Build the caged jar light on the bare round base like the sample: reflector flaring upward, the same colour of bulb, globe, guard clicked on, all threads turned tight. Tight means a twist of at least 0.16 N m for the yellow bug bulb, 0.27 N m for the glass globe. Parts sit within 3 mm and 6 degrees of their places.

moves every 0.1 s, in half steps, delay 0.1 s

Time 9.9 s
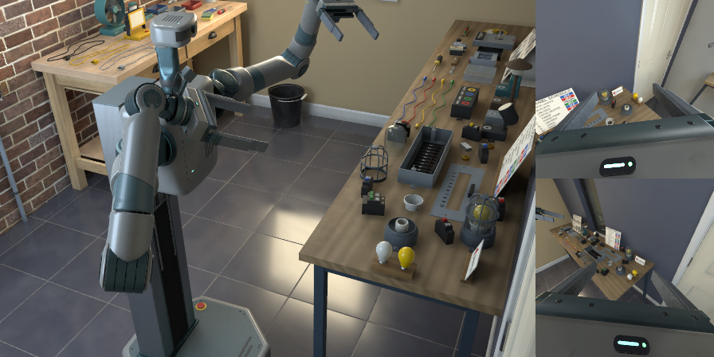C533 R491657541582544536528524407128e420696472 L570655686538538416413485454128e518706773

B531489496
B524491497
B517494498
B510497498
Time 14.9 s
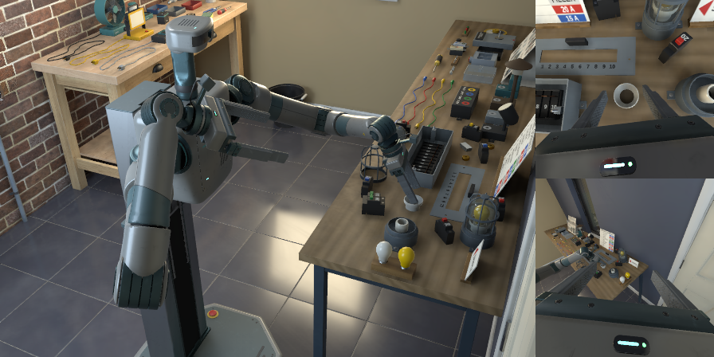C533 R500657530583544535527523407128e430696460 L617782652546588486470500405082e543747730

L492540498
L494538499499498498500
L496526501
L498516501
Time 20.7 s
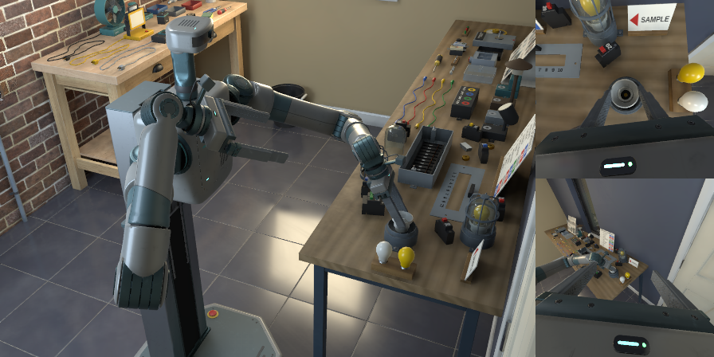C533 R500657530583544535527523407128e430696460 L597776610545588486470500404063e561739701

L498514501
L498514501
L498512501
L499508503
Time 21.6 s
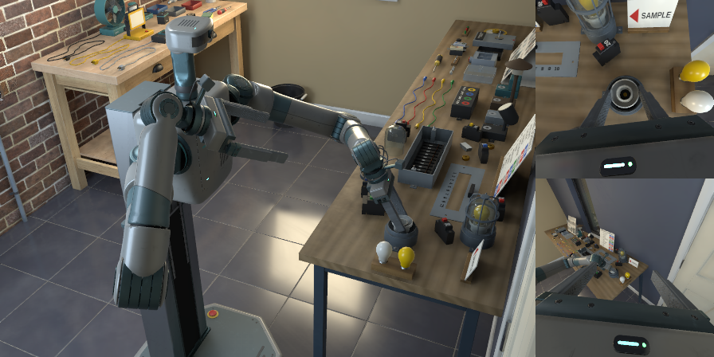C533 R500657530583544535527523407128e430696460 L597780609546588486470500404063e560741702

L498478501
L498456497
L498430482501498504500
L494412463501496512497e538440443
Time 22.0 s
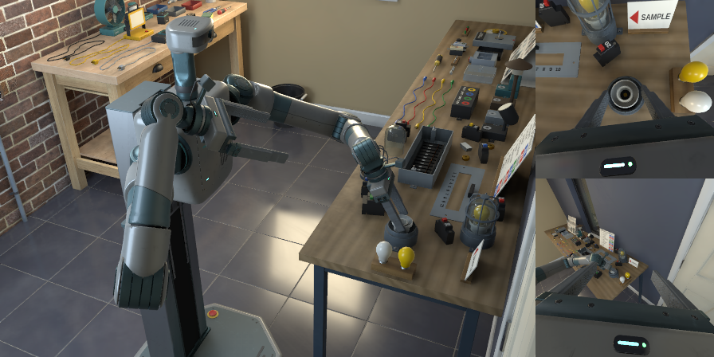C533 R500657530583544535527524407128e430696460 L597777609546588486470500404075e561740701

L491412434504492524500e553406411
L487422410506490534500e557380389
L482442389508488540500e550376367
L482460377509488542495e534392354
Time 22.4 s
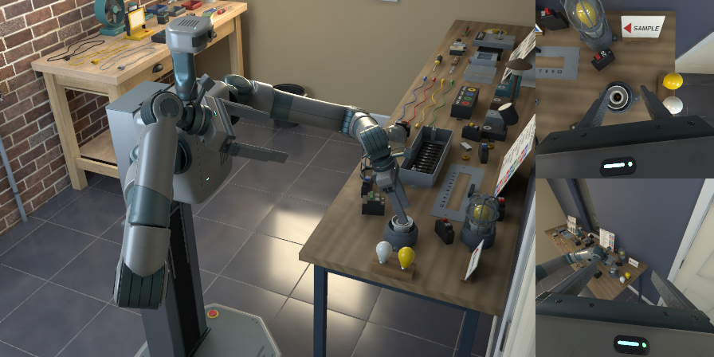C533 R500657530583544535527523407128e430696460 L596765601537592488473499404072e567728690

L480476371510488544500e517408343
L481488373509486542500e501434337
L484514388509488538500
L487540410507490532500
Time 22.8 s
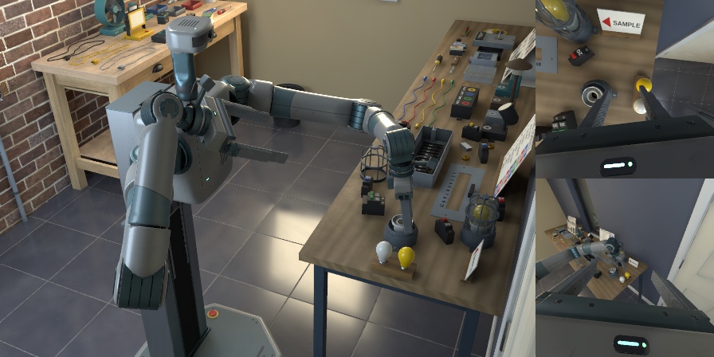C533 R500657530583544535527523407128e430696460 L594761583518598495480499402067e572712666

L491554443505494521500
L494554470
L498540489
L499522498
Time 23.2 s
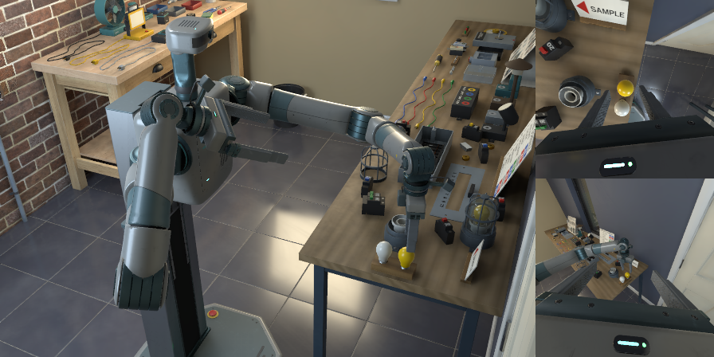C533 R500657530583544535527524407128e430695460 L592766569501600500485500401067e569712650

hold
hold
hold
hold
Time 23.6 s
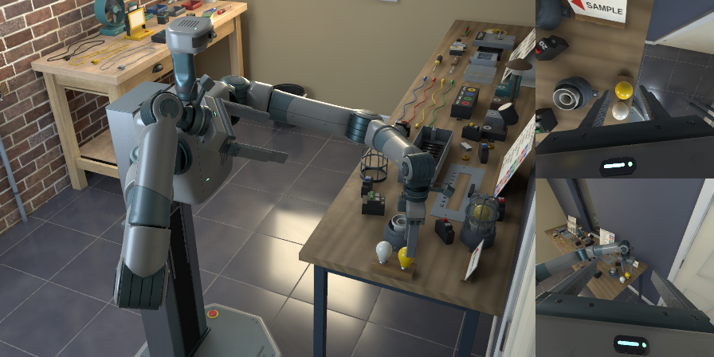C533 R500657530583544535527523407128e430696460 L592770568500600500485500401067e569714650

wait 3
L498498504
hold
hold
L493512507
L488528511501498502500
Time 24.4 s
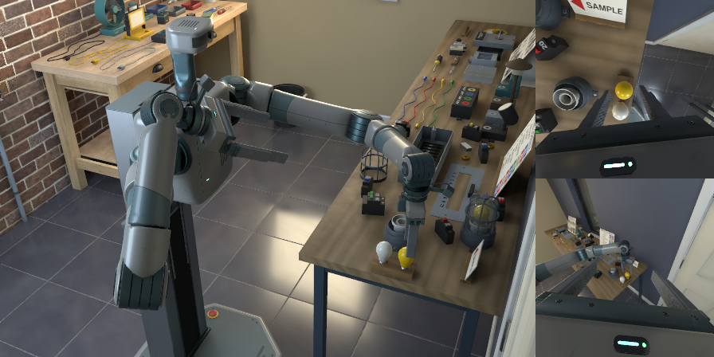C533 R500657530583544535527524407128e430696460 L592770568500600500485500401067e569714650

L486548512
L491560508
L496558505500500500500
L498550504
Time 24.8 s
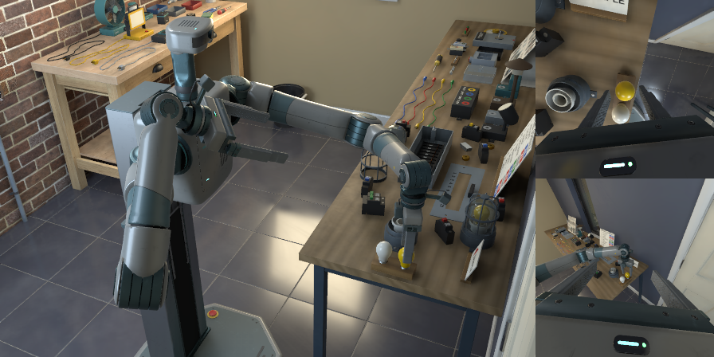C533 R500657530583544535527524407128e430696460 L591776570500600500486500401067e568718651

L498532504
hold
hold
L498500501500500500473
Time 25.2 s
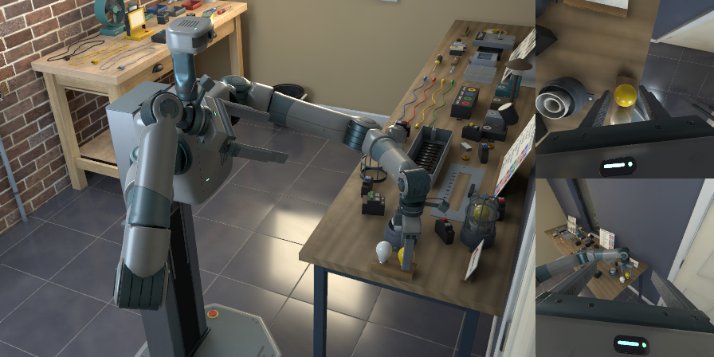C533 R500657530583544535527524407128e430696460 L591783570500600500486500401067e568721652

hold
hold
L499498503500500500493
hold
hold
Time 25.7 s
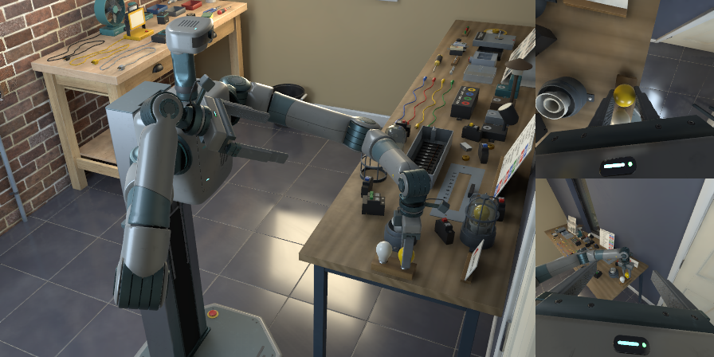C533 R500657530583544535527524407128e430696460 L591783570500600501486501401044e567721651

L499480503
L499462503
L498442501498498501500
L497430502500492500500
L498410504500480500500
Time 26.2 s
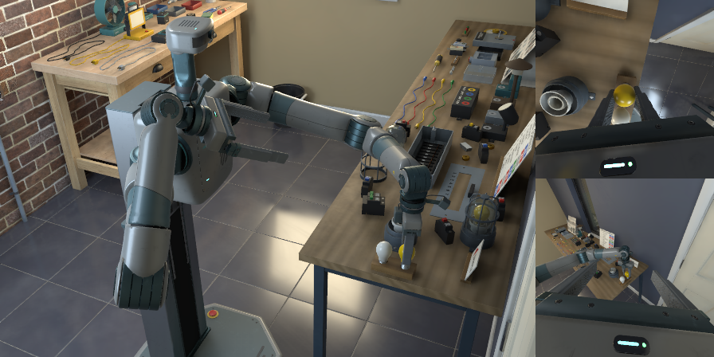C533 R500657530583544535527524407128e430696460 L591779570500600500486500401044e568719651

L500394507500468500500e511436498
L501378519500458500500e515414512
L503374537500452500500e519398531
L507392568500448500500e520410559
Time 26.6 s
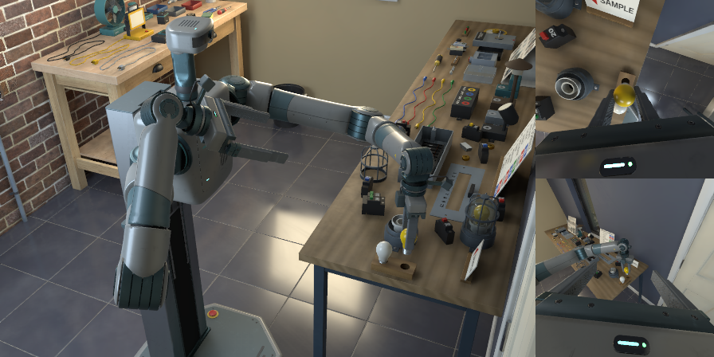C533 R500657530583543535527524407128e430696460 L591764570500600500500500400044e570710652

L513418598500446500500e520420590
L514456621501446502500e516450612
L516488634499446503500
L516518637499446503500
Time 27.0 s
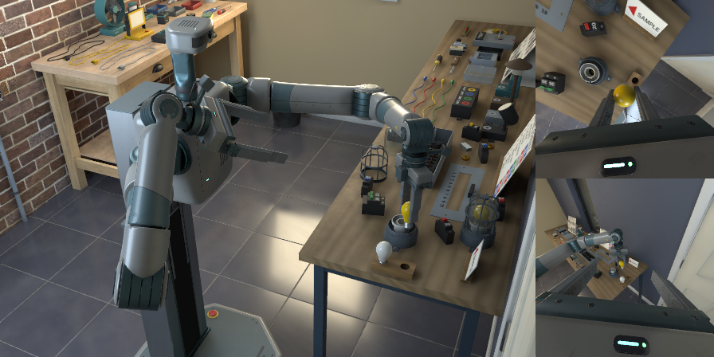C533 R500657530583543535527524407128e430696460 L593750582501600500528500404044e573697664

L515536632501446502500
L513556612501452502500
L510570590500462500500
L506570559500474500500
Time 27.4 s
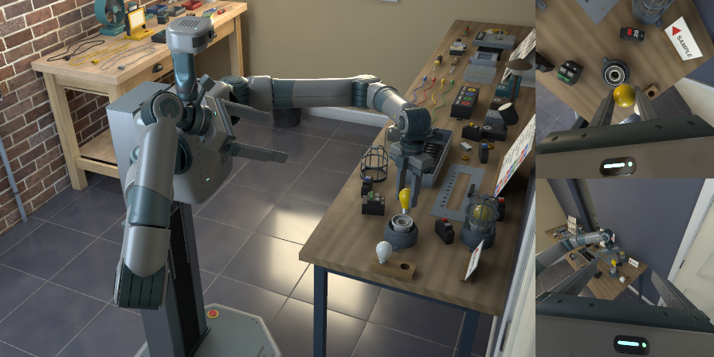C533 R500657530583543535527524407128e430696460 L595754602500600500554500416044e573699684

L502558532
L501538516
L499522506
L498512504
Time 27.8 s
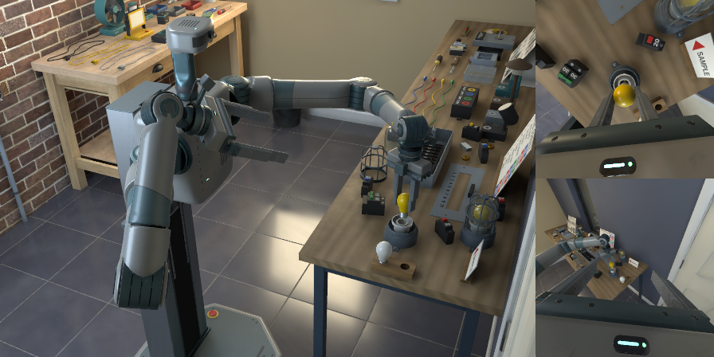C533 R500657530583544535527524407128e430696460 L596764610499600500564500423044e572704691

hold
hold
hold
hold
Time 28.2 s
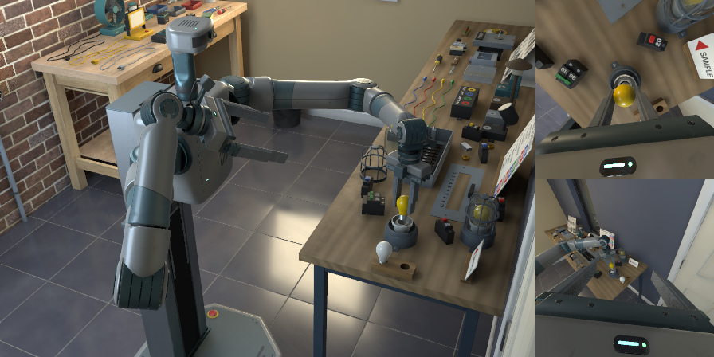C533 R500657530583544535527523407128e430696460 L596766610500600500564500423044e572705692

L498500501
L498502501
L498506501
L497508502
L497512502
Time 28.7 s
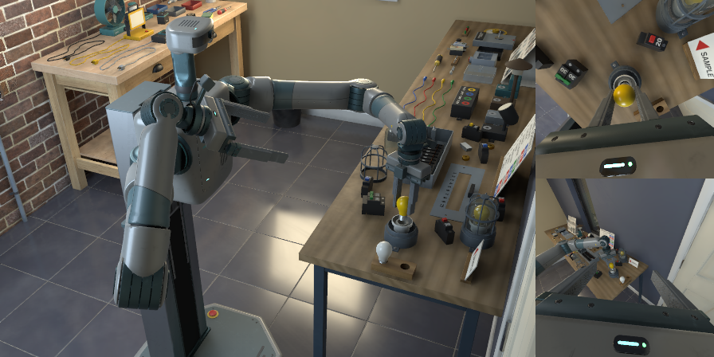C533 R500657530583544535527523407128e430696460 L596767610500600500564500423044e572706692

L497512502
L498514501
L498514501
L498514501
